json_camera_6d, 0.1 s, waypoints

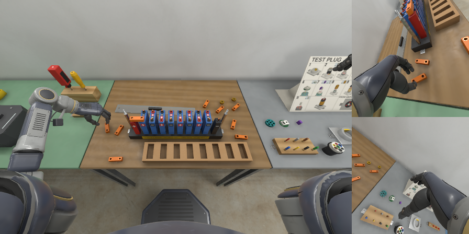R 566 -123 422, 1 58 81, -1 -81 58, 96, tips 15 -12 123, 21 106 124, 4 106 125, -13 107 122, -28 104 102. L -376 26 673, 1 59 81, -91 34 -23, 30, tips 15 -24 124, 24 -69 126, 7 -69 125, -10 -40 66, -22 -39 59. Base. Head 0 54. Camera 627, 0 -58 -81
{"right": {"position": [0.566, -0.123, 0.422], "rotation": [-1.000, 0.012, 0.001, -0.009, -0.814, 0.580], "gripper": 0.096, "thumb": [0.015, -0.012, 0.123], "index": [0.021, 0.106, 0.124], "middle": [0.004, 0.106, 0.125], "ring": [-0.013, 0.107, 0.122], "little": [-0.028, 0.104, 0.102]}, "left": {"position": [-0.376, 0.026, 0.673], "rotation": [0.411, 0.737, -0.536, -0.912, 0.337, -0.235], "gripper": 0.030, "thumb": [0.015, -0.024, 0.124], "index": [0.024, -0.069, 0.126], "middle": [0.007, -0.069, 0.125], "ring": [-0.010, -0.040, 0.066], "little": [-0.022, -0.039, 0.059]}, "base": [0.000, 0.000, 0.000], "head": [-0.001, 0.949]}

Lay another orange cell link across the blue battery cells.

{"right": {"position": [0.566, -0.123, 0.423], "rotation": [-1.000, 0.015, 0.001, -0.012, -0.816, 0.578], "gripper": 0.096, "thumb": [0.015, -0.012, 0.123], "index": [0.021, 0.106, 0.124], "middle": [0.004, 0.106, 0.125], "ring": [-0.013, 0.107, 0.122], "little": [-0.028, 0.104, 0.102]}, "left": {"position": [-0.376, 0.036, 0.686], "rotation": [0.381, 0.751, -0.539, -0.925, 0.307, -0.225], "gripper": 0.030, "thumb": [0.015, -0.024, 0.124], "index": [0.024, -0.069, 0.126], "middle": [0.007, -0.069, 0.125], "ring": [-0.010, -0.040, 0.065], "little": [-0.021, -0.039, 0.059]}, "base": [0.000, 0.000, 0.000], "head": [0.006, 0.948]}
